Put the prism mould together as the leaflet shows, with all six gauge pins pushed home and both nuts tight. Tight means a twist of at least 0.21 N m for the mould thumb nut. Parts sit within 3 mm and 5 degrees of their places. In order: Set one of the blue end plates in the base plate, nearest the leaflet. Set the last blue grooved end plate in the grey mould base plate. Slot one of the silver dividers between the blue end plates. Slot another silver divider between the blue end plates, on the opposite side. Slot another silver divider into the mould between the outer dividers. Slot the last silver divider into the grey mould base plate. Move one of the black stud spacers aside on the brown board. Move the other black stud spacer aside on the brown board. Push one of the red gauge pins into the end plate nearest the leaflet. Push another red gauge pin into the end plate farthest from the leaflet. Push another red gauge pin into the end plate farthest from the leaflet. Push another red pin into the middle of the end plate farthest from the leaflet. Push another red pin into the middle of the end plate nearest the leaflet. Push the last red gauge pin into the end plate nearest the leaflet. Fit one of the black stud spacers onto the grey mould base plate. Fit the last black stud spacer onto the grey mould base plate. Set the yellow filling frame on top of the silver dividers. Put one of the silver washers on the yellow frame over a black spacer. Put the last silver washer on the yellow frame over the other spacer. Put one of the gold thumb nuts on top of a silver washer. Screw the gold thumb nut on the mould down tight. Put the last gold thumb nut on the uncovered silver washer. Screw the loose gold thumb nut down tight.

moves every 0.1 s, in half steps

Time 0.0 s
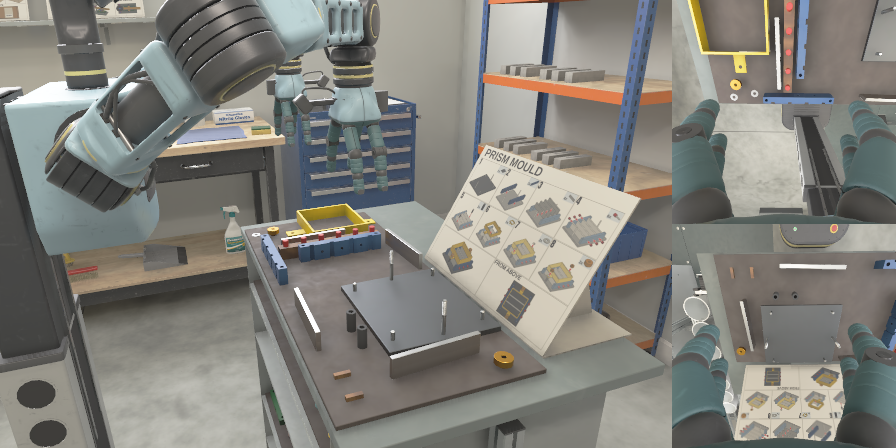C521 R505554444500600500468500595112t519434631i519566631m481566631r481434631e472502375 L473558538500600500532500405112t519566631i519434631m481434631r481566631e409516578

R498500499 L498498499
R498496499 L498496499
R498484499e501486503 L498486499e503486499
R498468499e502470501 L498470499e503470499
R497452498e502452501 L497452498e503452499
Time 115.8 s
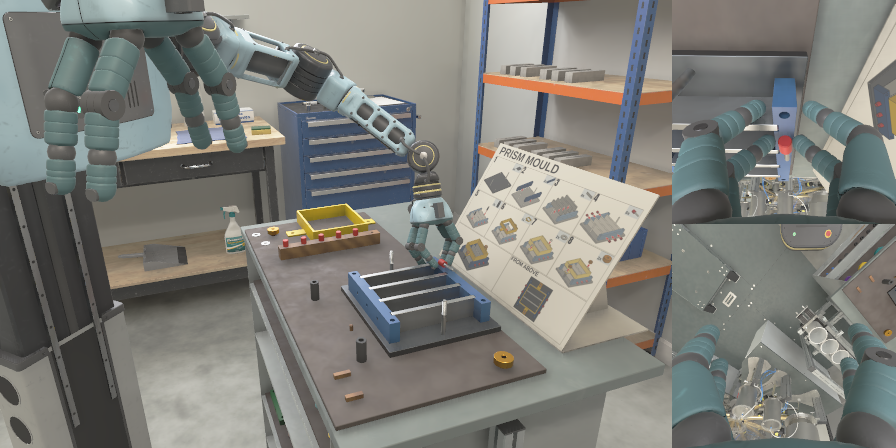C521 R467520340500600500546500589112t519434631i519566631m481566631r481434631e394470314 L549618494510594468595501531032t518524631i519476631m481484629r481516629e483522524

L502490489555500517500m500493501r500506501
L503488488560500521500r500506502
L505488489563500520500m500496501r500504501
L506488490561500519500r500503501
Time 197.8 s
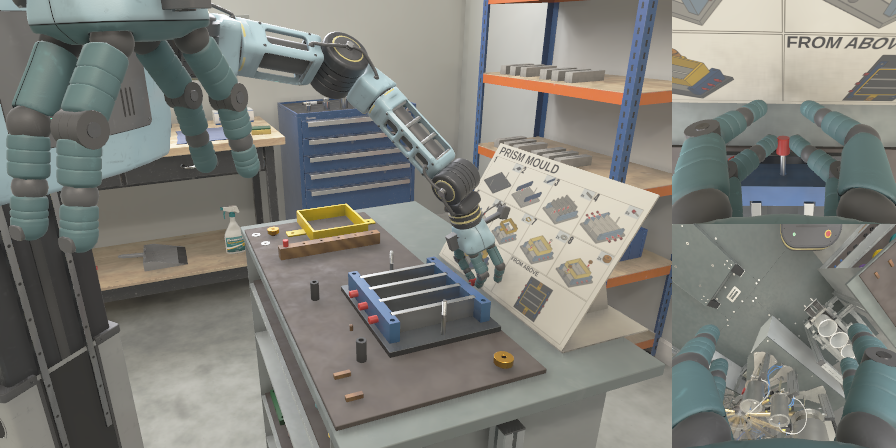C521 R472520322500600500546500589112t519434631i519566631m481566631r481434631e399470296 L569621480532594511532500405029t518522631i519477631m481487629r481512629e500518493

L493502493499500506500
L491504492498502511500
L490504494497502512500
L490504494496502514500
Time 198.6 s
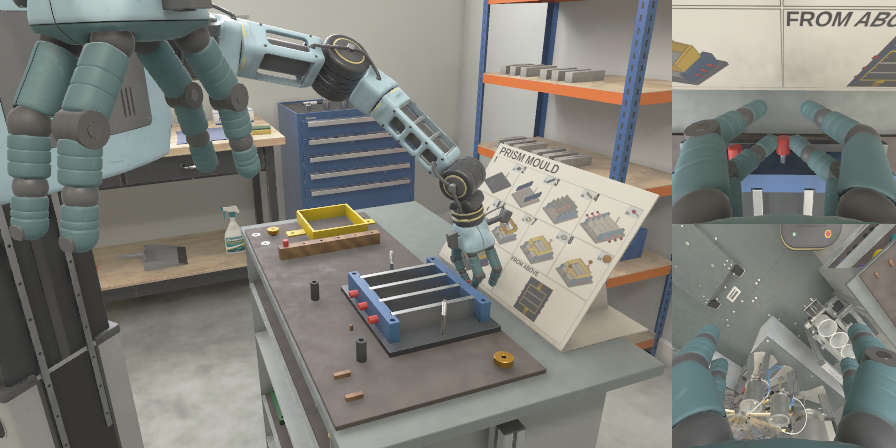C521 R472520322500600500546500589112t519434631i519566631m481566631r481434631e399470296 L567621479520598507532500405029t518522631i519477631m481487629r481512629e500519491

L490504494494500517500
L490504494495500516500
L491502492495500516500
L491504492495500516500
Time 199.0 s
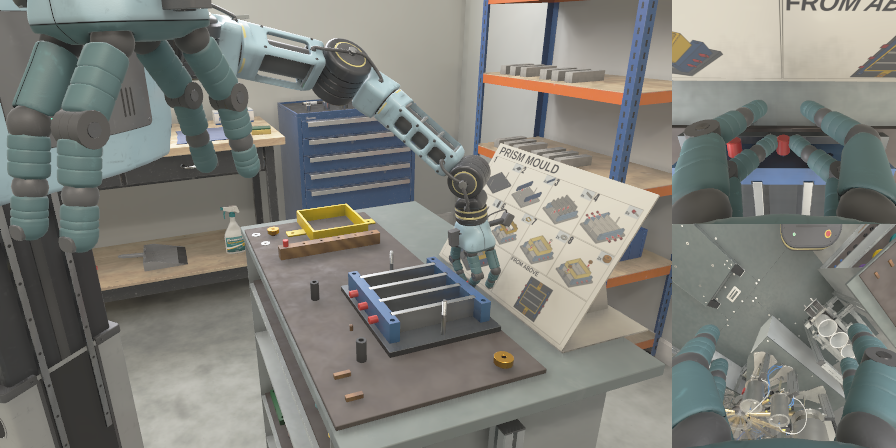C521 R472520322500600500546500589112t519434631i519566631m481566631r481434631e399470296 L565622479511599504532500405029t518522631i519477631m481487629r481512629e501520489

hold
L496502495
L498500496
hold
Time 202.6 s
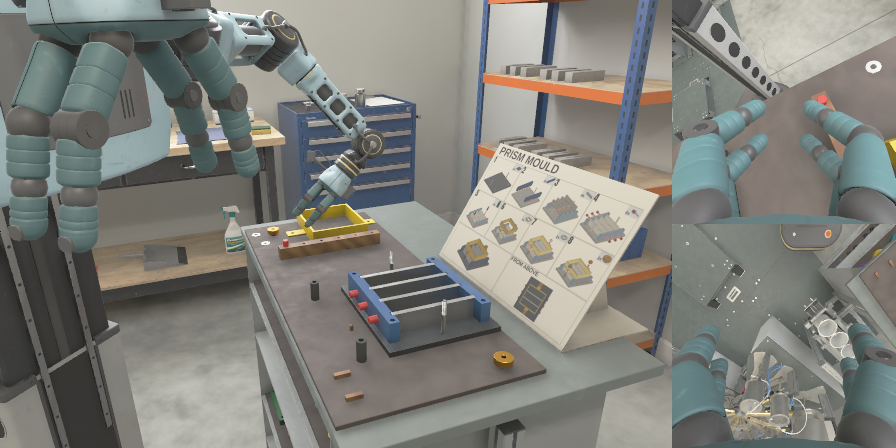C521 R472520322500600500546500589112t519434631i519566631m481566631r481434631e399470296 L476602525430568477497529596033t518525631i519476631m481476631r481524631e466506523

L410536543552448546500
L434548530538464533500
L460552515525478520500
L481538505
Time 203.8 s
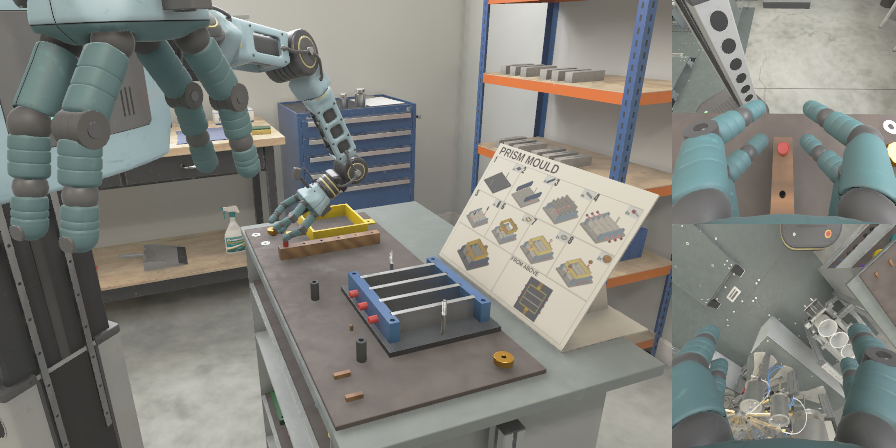C521 R472520322500600500546500589112t519434631i519566631m481566631r481434631e399470296 L463612532422557474468500595033t518525631i519476631m481476631r481524631e476514517

hold
hold
L500496493
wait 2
L498506492t500497499i500504499m500503499r500497499
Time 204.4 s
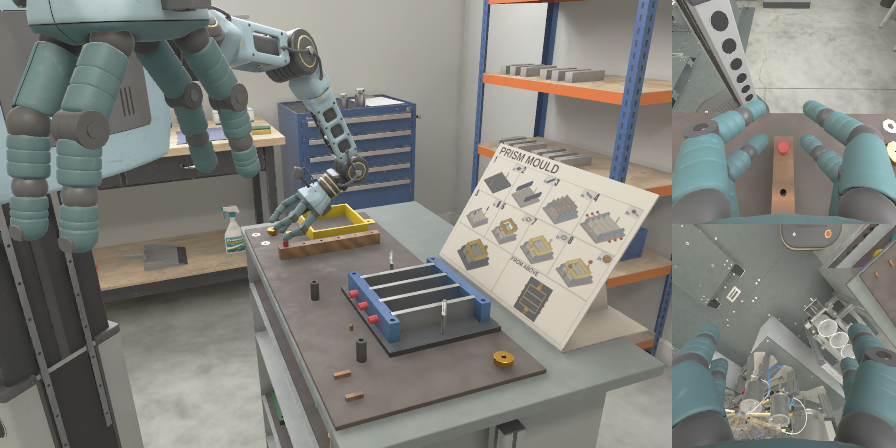C521 R472520322500600500546500589112t519434631i519566631m481566631r481434631e399470296 L463611532422557474468500595032t518525631i519476631m481476631r481524631e476514517

L498518492t500493498i500510497m500509498r500491498
L500526493t500498499i500504499m500504499r500497499
L500528493t500495499i500508498m500508498r500492498
L500520493t500503501i500495501m500496501r500504501
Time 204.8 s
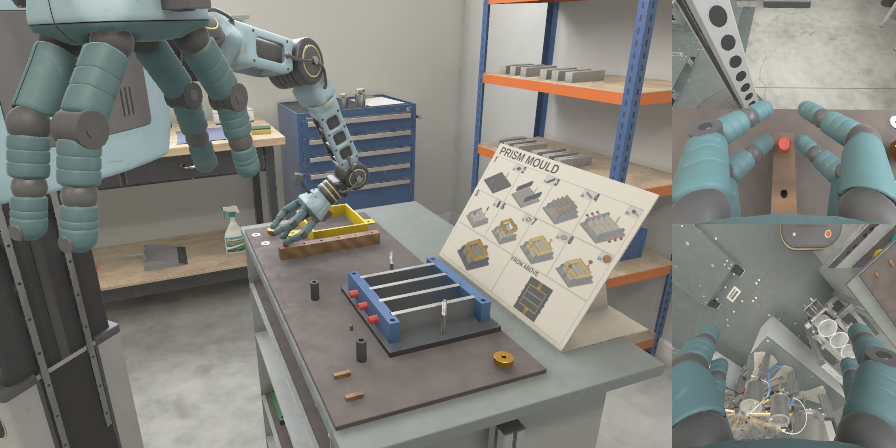C521 R472520322500600500546500589112t519434631i519566631m481566631r481434631e399470296 L463616532422557474468500595020t518519630i519483629m481483629r481517629e479517515

Lr500504502
Lt500503501i500494502
Lm500497501
hold
hold
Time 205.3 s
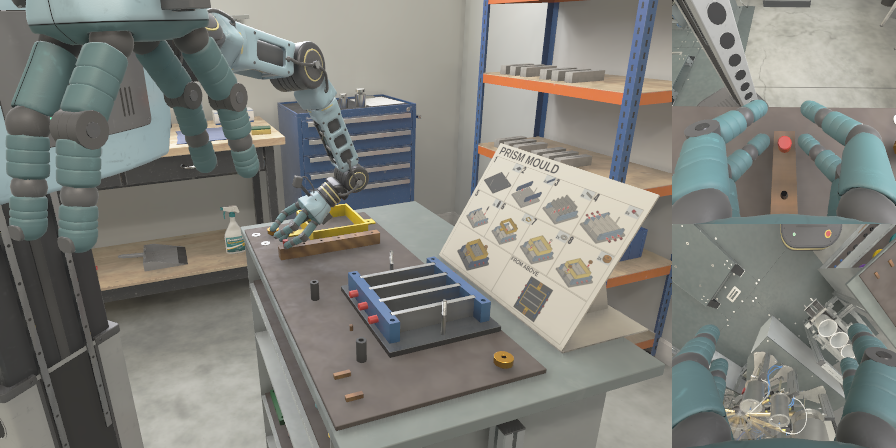C521 R472520322500600500546500589112t519434631i519566631m481566631r481434631e399470296 L463617532422557474468500595029t518522631i519477631m481478631r481522631e479519514

Lm500509500r500491500
Lm500513496r500486496
Lm500514496r500486495
Lm500513495r500486495
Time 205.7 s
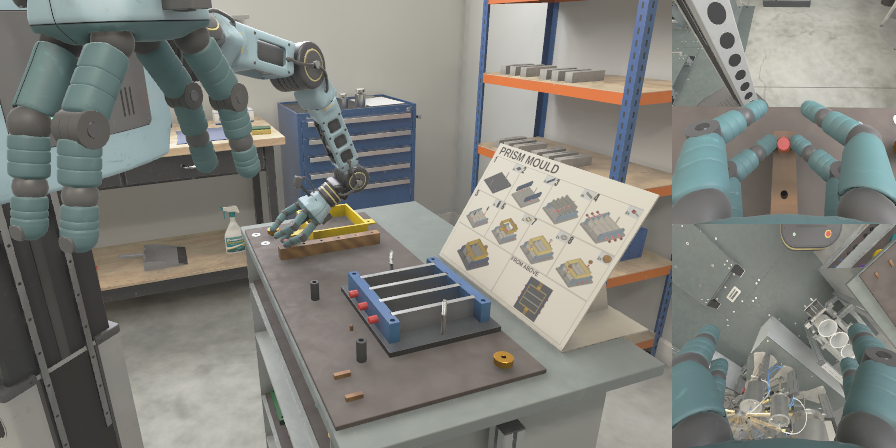C521 R472520322500600500546500589112t519434631i519566631m481566631r481434631e399470296 L463617532422557474468500595029t518522631i519477631m481487629r481513629e479519514

Lm500513495r500486494
Lm500514494
hold
Lm500513494
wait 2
L499478494
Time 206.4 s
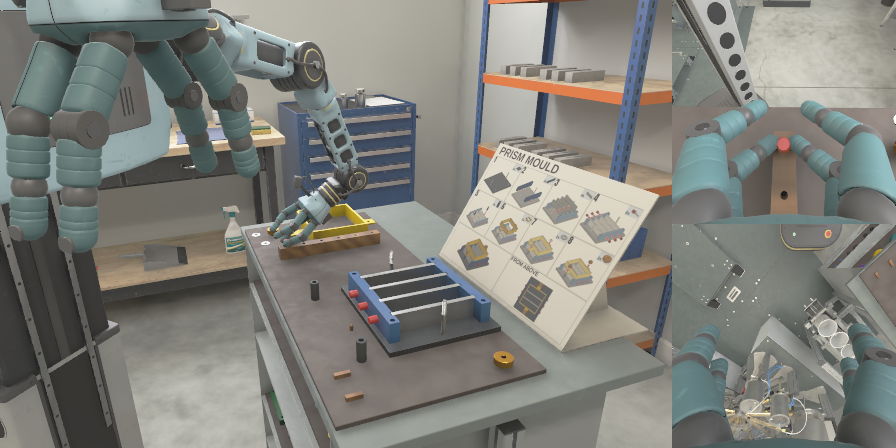C521 R472520322500600500546500589112t519434631i519566631m481566631r481434631e399470296 L463617532422557474468500595029t518522631i519477631m481488629r481512629e479519514

L500458493
L504436493498500499500
L513428490494504494500
L540432477481510481500
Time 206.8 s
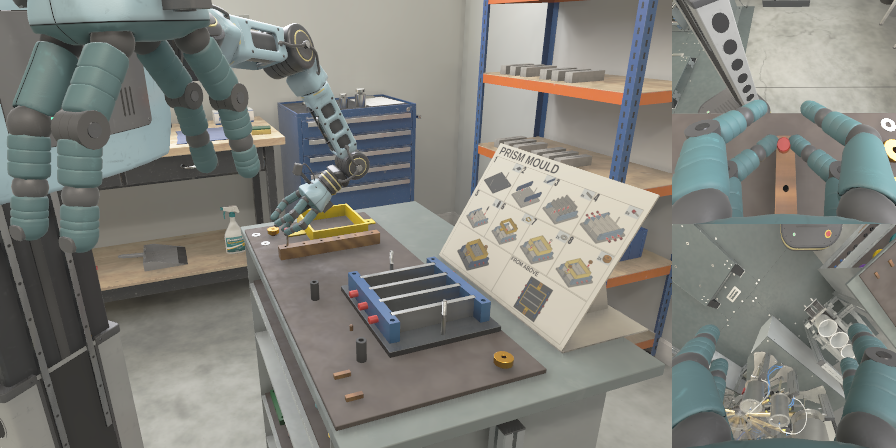C521 R472520322500600500546500589112t519434631i519566631m481566631r481434631e399470296 L464608532423559474469502595029t518522631i519477631m481488629r481512629e474511519

L571442461469518467500
L598460448457526452500e477470514
L614476441450532444500e491484506
L623488437449536438500e502494501
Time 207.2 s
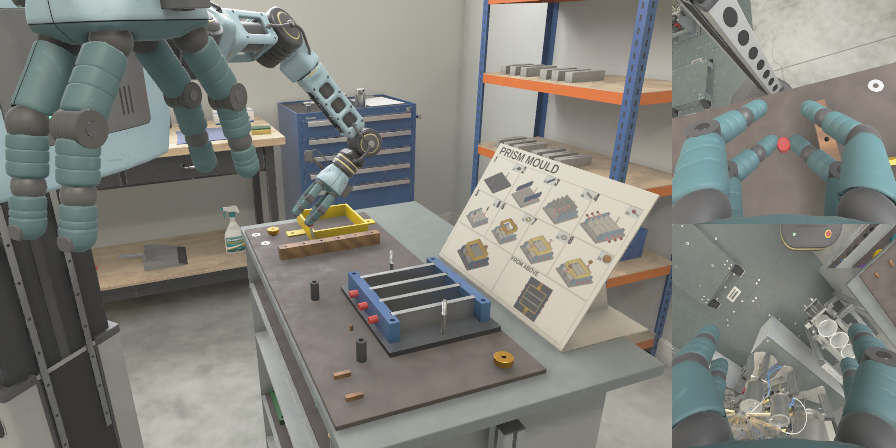C521 R472520322500600500546500589112t519434631i519566631m481566631r481434631e399470296 L480602525436571470487529595029t518522631i519477631m481488629r481512629e468505522

L626494437451540435500e504500500
L629496436458542432500e506502499
L627496435460544431500
L627496435466546430500
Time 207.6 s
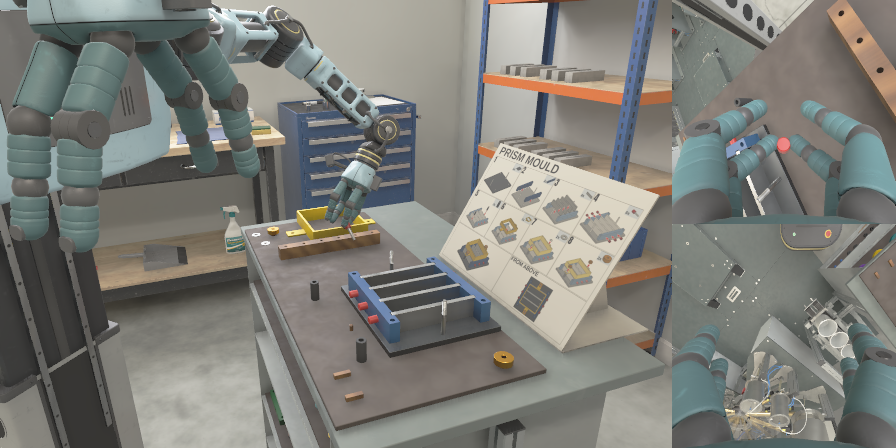C521 R472520322500600500546500589112t519434631i519566631m481566631r481434631e399470296 L500602516456582464523549584029t518522631i519477631m481488629r481512629e469504522

L629498436470548427500
L629500436475550426500
L629500436480552426500
L629500436485554425500
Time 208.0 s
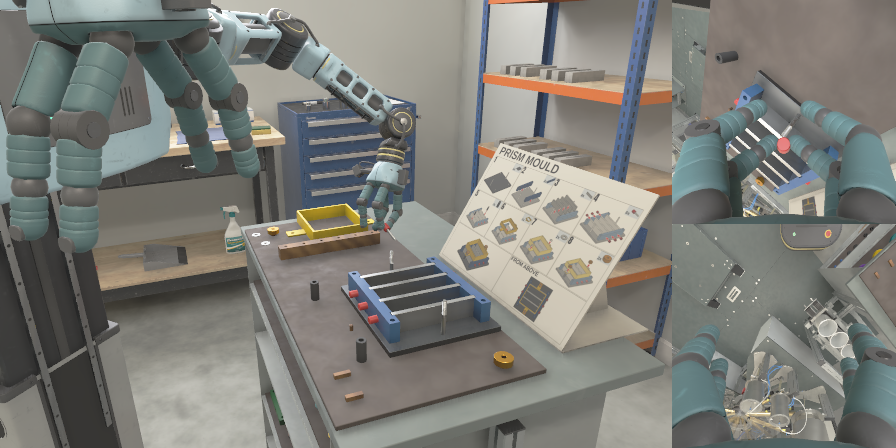C521 R472520322500600500546500589112t519434631i519566631m481566631r481434631e399470296 L521602506480590461563543565029t518522631i519477631m481488629r481512629e471506521

L629502436490554425500
L626514437496554427500
L620530438501550430500
L597554449502540443500
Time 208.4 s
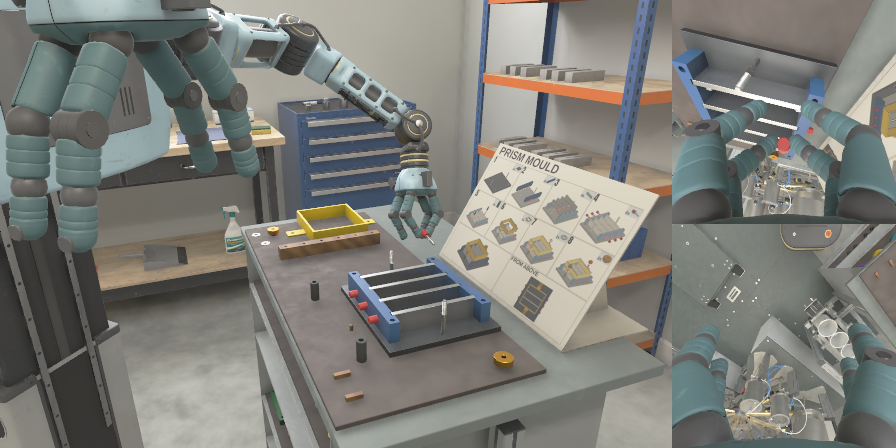C521 R472520322500600500546500589112t519434631i519566631m481566631r481434631e399470296 L539603498501592460588518544029t518522631i519477631m481488629r481512629e477508518

L571572461503530457500
L540570477502516473500
L518560485
L504546493501502494500
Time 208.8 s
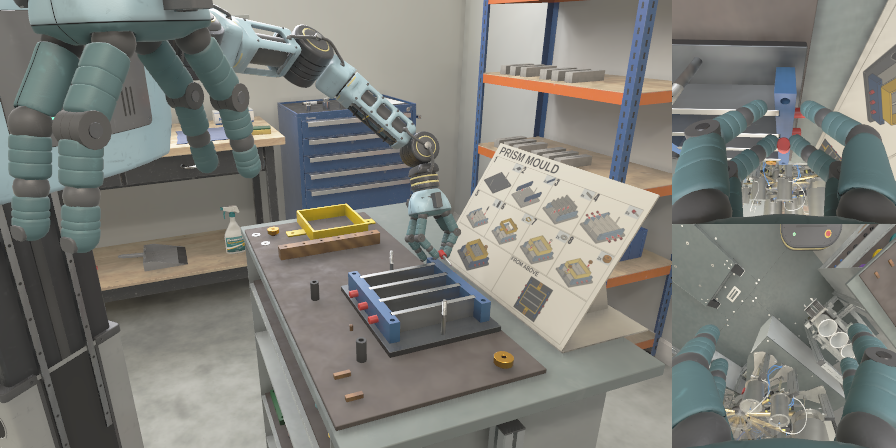C521 R472520322500600500546500589112t519434631i519566631m481566631r481434631e399470296 L548614494513591460595501532029t518522631i519477631m481488629r481512629e483514512

R500502496 L499536494
L499524494
hold
hold
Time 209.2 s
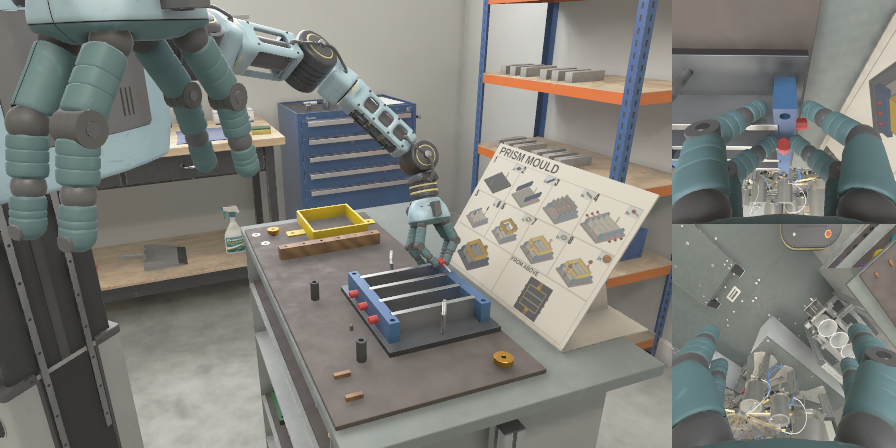C521 R472520322500600500546500589112t519434631i519566631m481566631r481434631e399470296 L548618494513591460595500532029t518522631i519477631m481488629r481512629e485516511

hold
Lm500510496r500490496
Lm500503499r500497499
Lt500501500i500499500m500499500r500501500
Lt500504500i500496500m500497500r500503500
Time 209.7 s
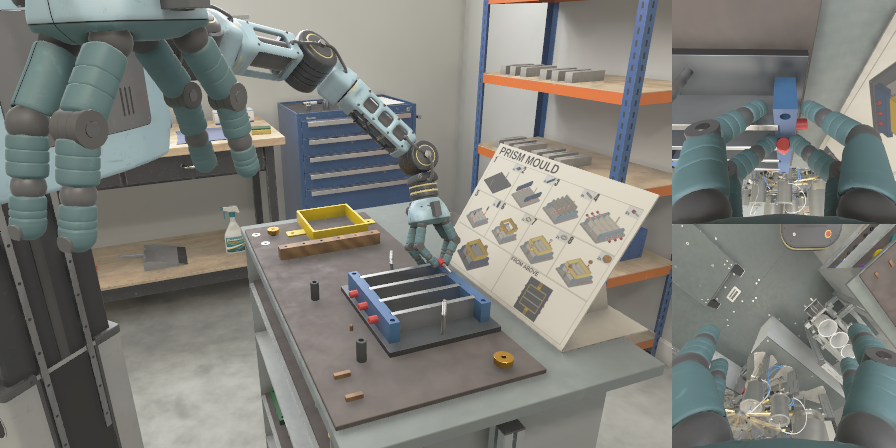C521 R472520322500600500546500589112t519434631i519566631m481566631r481434631e399470296 L548618494514591460595500532029t518522631i519477631m481487629r481512629e485516511

Lt500501500i500498500r500503500
hold
hold
L499498494508500502500
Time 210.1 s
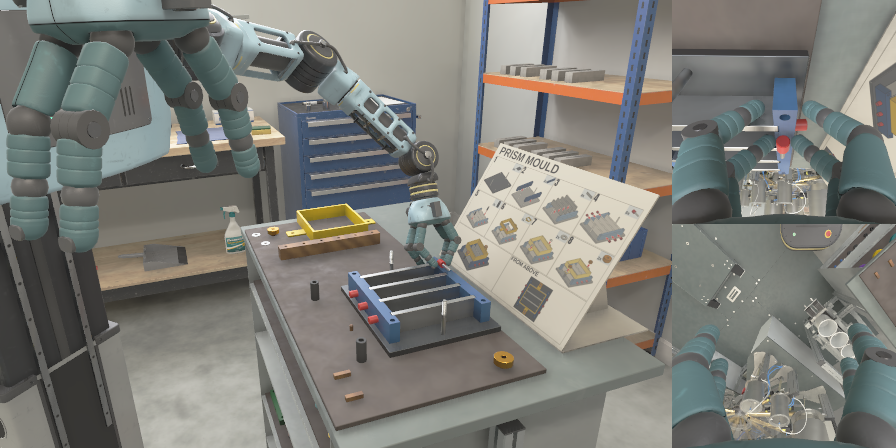C521 R472520322500600500546500589112t519434631i519566631m481566631r481434631e399470296 L548618494514591460595500532033t518524631i519475631m481484629r481515629e485516510

L500496493517500506500
L501494491530500512500
L502492489540500515500
L503490488551500517500m500498500r500502500
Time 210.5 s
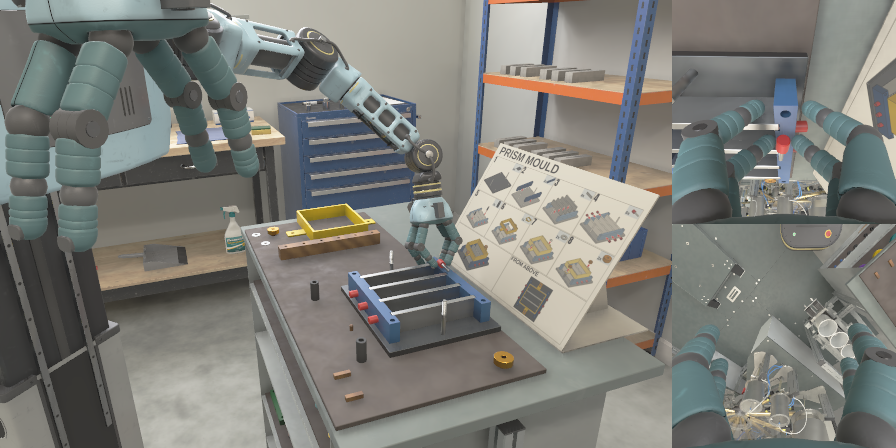C521 R472520322500600500546500589112t519434631i519566631m481566631r481434631e399470296 L548618494509595471595500532033t518524631i519475631m481484629r481515629e486515510

L503490488557500518500e530488474
L505488489563500520500
L505488489563500520500
L506488490561500519500
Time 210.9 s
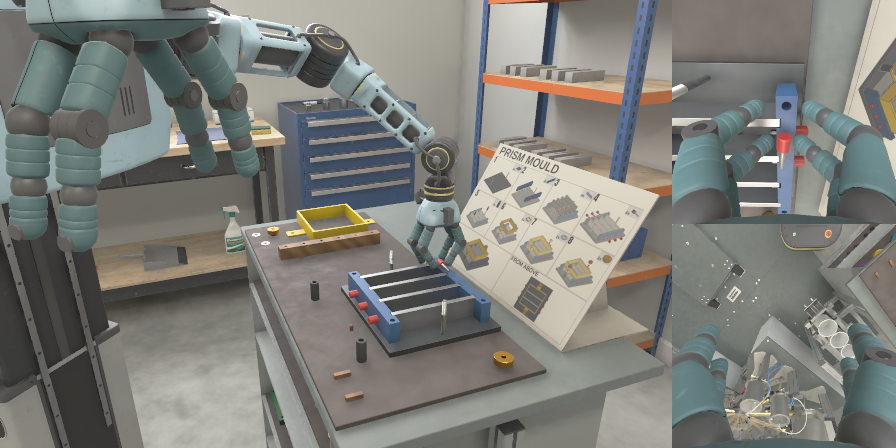C521 R472520322500600500546500589112t519434631i519566631m481566631r481434631e399470296 L548616493499600502595501532033t518524631i519475631m481482629r481517629e492513504

L505490491555500517500m500496501r500505501
L504492490545500514500t500501500m500495501r500506501
L502494492535500512500m500495501
Lm500496501r500504501
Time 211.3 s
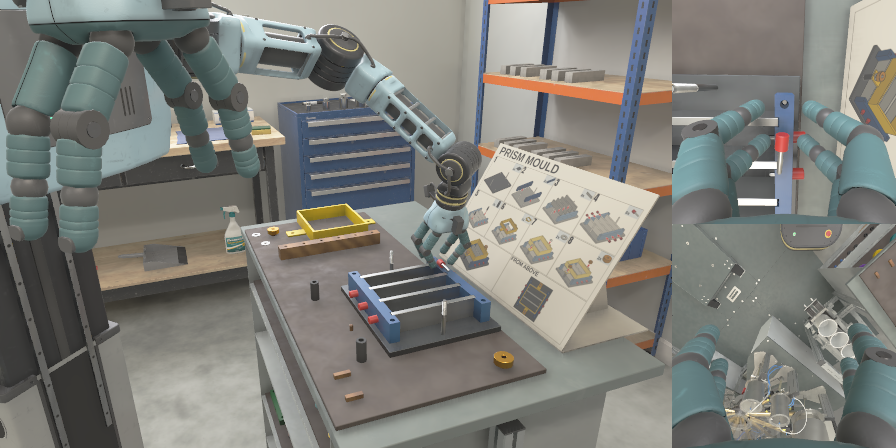C521 R472520322500600500546500589112t519434631i519566631m481566631r481434631e399470296 L549614493490596528595500532033t518524631i519475631m481478630r481522630e499514496

L500500496511500505500
Li500501500
hold
hold
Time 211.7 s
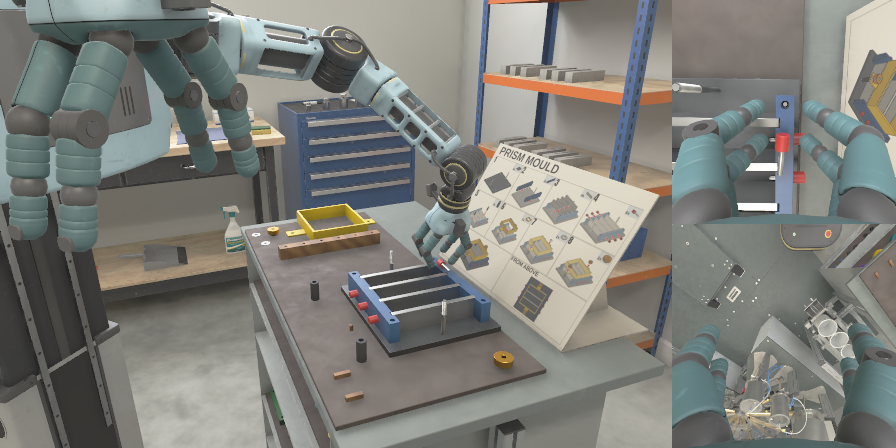C521 R472520322500600500546500589112t519434631i519566631m481566631r481434631e399470296 L549614493489594532595501532033t518525631i519476631m481476631r481524631e500515493

hold
hold
L499504497
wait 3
L503502499
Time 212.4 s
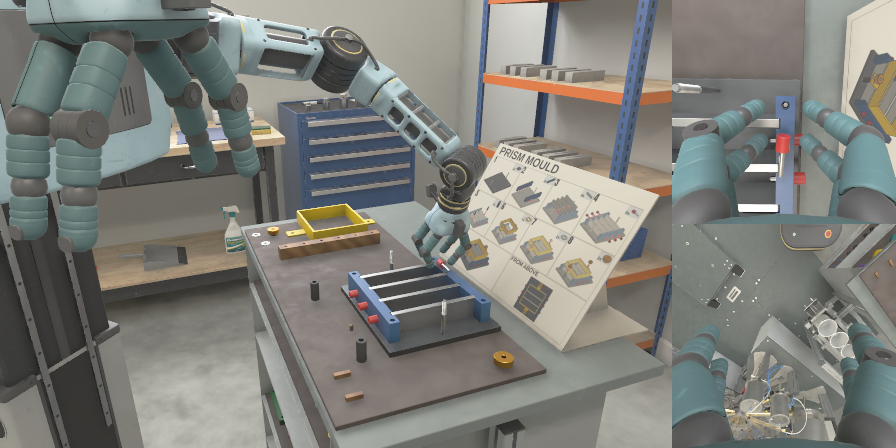C521 R472520322500600500546500589112t519434631i519566631m481566631r481434631e399470296 L549614493489594532595501532033t518525631i519476631m481476631r481524631e500515493

L502502501501500498500
L502502501
hold
hold
hold
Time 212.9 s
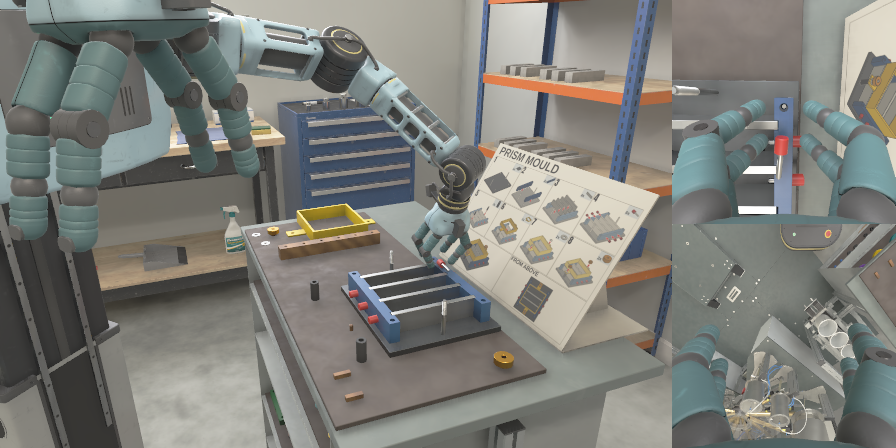C521 R472520322500600500546500589112t519434631i519566631m481566631r481434631e399470296 L549614493489594532595500532033t518525631i519476631m481476631r481524631e500515494

Lt500498500i500502500m500508500r500491500
Lm500513497r500487497
Lm500513496r500487496
Lm500513496r500487496
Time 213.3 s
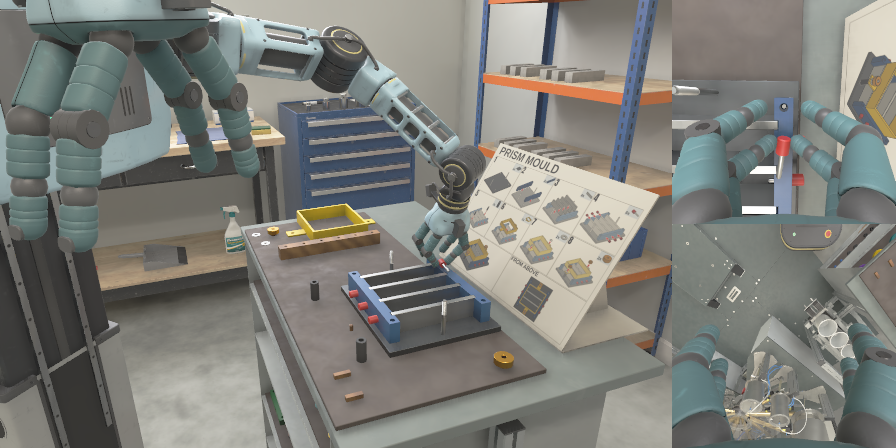C521 R472520322500600500546500589112t519434631i519566631m481566631r481434631e399470296 L549614493489594532595500532029t518523631i519477631m481487629r481513629e500515494

Lm500512496r500488496
Lm500512496r500488496
Lm500512495r500488495
hold
hold
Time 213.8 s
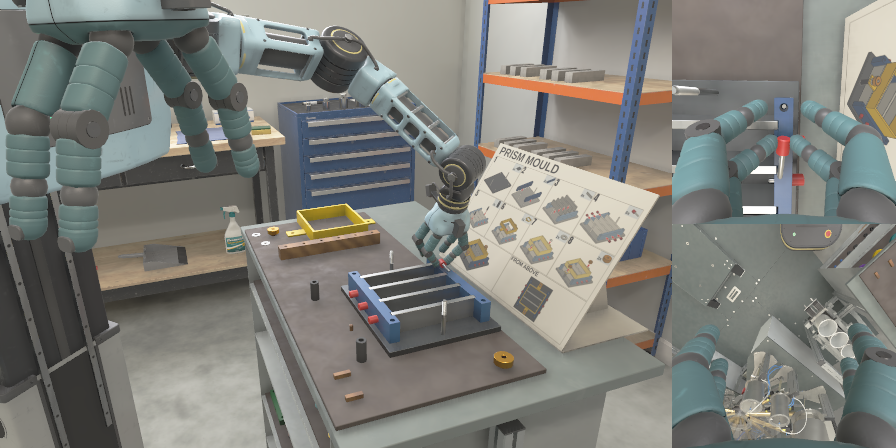C521 R472520322500600500546500589112t519434631i519566631m481566631r481434631e399470296 L549614493489594532595500532029t518523631i519478631m481487629r481512629e500515494

L504486493499506502500
L510472487497516501500
L522466476493538500500
L535470463490560501500
